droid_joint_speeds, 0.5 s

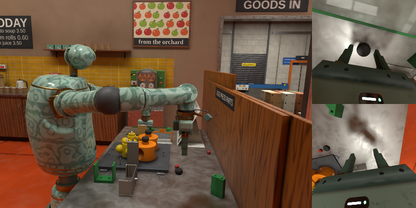R joints 113 56 -108 80 -115 109 2, 521 -404 1099, 0 -1 -100, -25 -97 1, 54. L joints 80 62 -98 79 -117 82 70, 478 448 887, -2 1 -100, 97 -26 -2, 62. Torso joints 374. Base. Camera 266 -1201 1418, 17 97 -17, 98 -17 2

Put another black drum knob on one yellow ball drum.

[0.00, 0.00, 0.00, 0.00, 0.00, 0.00, 0.00, 0.51, -0.03, -0.01, 0.00, -0.01, -0.01, -0.04, 0.03, 0.80, 0.000, 0.000, 0.000, 0.000]
